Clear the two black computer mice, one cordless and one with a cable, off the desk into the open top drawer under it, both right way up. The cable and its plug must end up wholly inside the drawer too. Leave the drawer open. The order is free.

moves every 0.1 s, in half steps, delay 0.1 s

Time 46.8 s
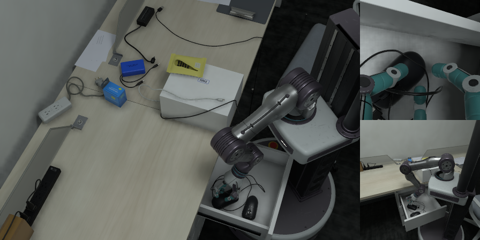C557 R533924439457585469426486566028t500478623i519511623m484509623e533827440

Rt500504500i496498500m505497500
Rt500506500i496498500m505497500
Rt500506500i496497500m505497500
Rt500505500i496497500m505497500
Rt500506500i496497500m505497500
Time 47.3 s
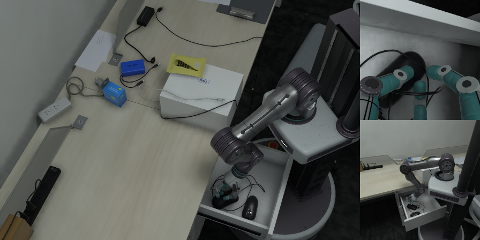C557 R533924439457585469426486566014t500486623i513508623m491505624e533827440

Rt500506500i495497500m505497500
Rt500505500i495497500m504497499
Rt500506500i495497500m506496502
Rt500506500i495497500m507496502
Rt500507499i494497499
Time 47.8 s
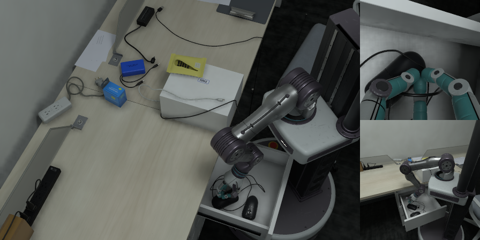C557 R533924439457585469426486566001t500493624i507504624m495503625e533827440

Rt500508498i493496500
Ri492495501
Rt500509496i492495497m511493495
Rt500513493i487492490m518490491
Rt500518490i482489484m524486486
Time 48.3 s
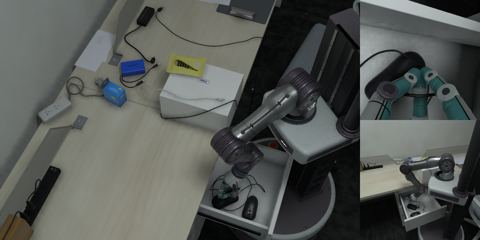C557 R533924439457585469426486566000t500494626i505503628m495503629e533827440

Ri481489484m524486485
Rt500517490
Rt500517490i482489486
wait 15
R507498513504500496500
R515498525509500492500t500525483i473485476m534481473
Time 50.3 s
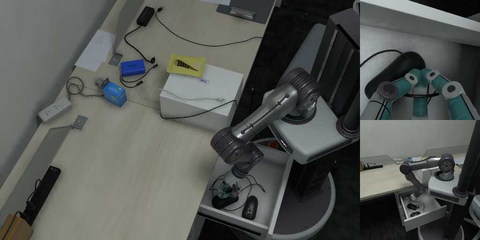C557 R533924439457585469426486566000t500495625i505503625m497502628e533827440

R523500533512500489500t500533473i465480459m544475454
R527502541513500485500t500535470i463479455m546474448
R527504543513502485500i464479455
R527508543513502485500t500534470m545474448
R528512545515502484500
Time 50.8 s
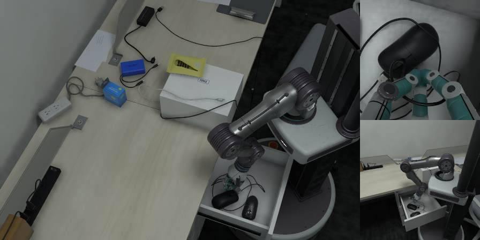C557 R540925449468592480425488565000t500496625i504502624m497502628e531825443

R527516543513502482500
R524522540512504483500
R523526536509504486500
R517526530506504489500
R513526523506502492500
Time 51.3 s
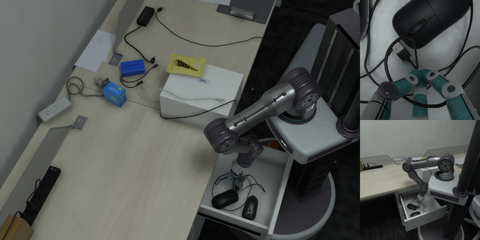C557 R547931459480598490425491566000t500496625i504502624m497502628e528829449

R509522516504502493500
R504516510t500533471i464479456m545474449
R503508506t500518485i476486476m533481471
Rt500492498i502501496m511494490
Rt500463500i534519500m485509498
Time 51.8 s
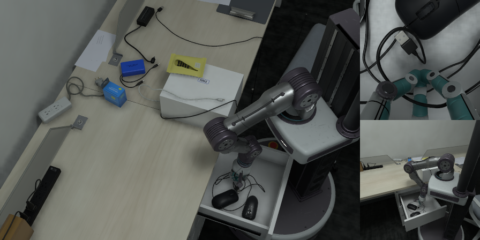C557 R549935462484598493426493566000t500495624i504502624m497502628e527833453

R499500501t500459501i540523500m458524496
Rt500465500i535520500
Rt500481498
hold
hold
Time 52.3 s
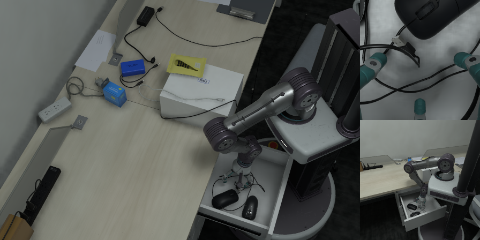C557 R549935462484598493426493566084t500451624i543525624m459524625e527833453

hold
Rm499501499
hold
hold
hold
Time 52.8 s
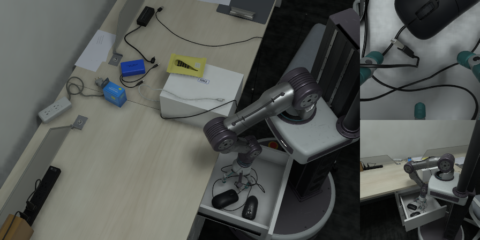C557 R549935462484598493426493566090t500449623i545526623m456526623e527833453

R500488500
R500472500
R500454500501500499500
R500440500502498496500
R500424497503496494500
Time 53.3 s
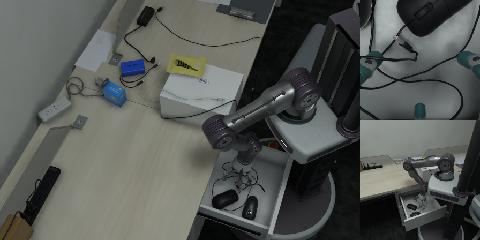C557 R549928461485599493425493566090t500449623i545526623m455526623e526828452

R502412493504494493500
R502406487505490490500
R502406482506484486500
R502408473508478485500
R503410465509476483500
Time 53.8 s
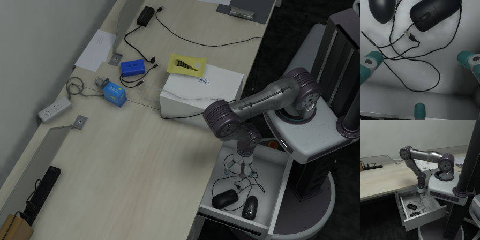C557 R549904458494600497419497558090t500449623i545526623m455526623e527801448

R504412458509472486500
R503416453507468490500
R503420453502468496500
R502428455499472501500
R503442465497480503500
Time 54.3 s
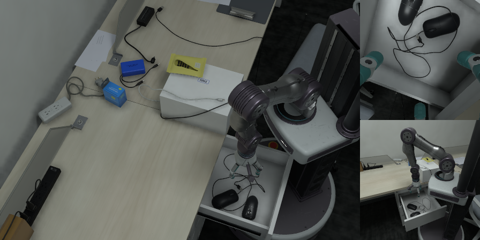C557 R551882446502600501406501535090t500449623i545526623m455526623e543770442

R501458475497486503500
R499478487497492503500
hold
hold
hold
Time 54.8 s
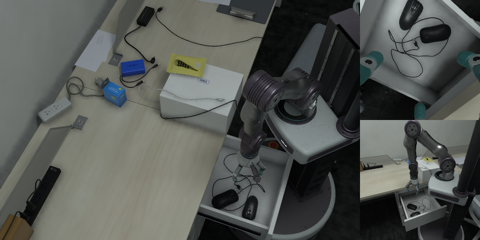C557 R551875441499600500404499526090t500449623i545526623m455526623e552761444

hold
hold
hold
hold
hold
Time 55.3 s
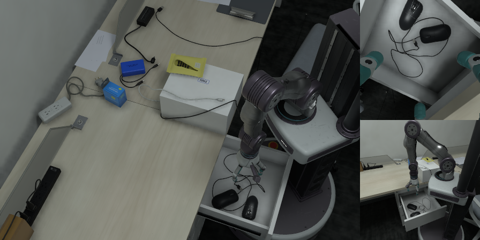C557 R551875441499600500404499526090t500449623i545526623m455526623e552761444

done
